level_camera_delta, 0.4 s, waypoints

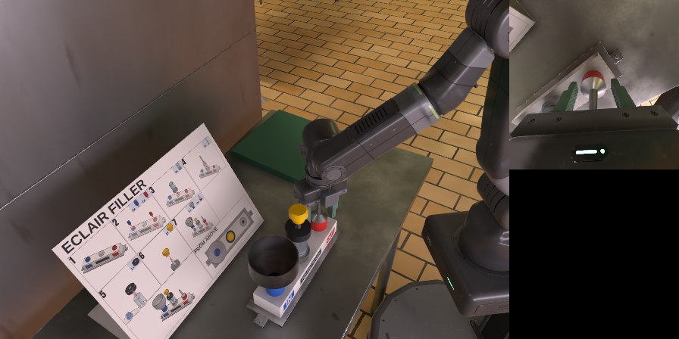R 100 743 650, 0 100 0, 91 0 42, 57. Camera 1668, -5 67 74, 100 7 0

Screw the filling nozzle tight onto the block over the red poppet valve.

R500493499500500500500
